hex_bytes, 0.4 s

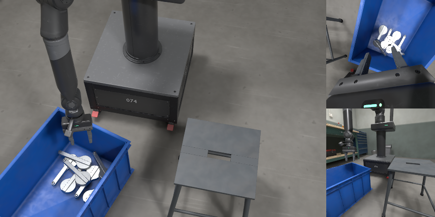R -327 1395 821, 3 97 -22, -99 0 -15, 60. Camera 1787, 0 82 57, 100 0 0

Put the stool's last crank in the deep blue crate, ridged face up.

done
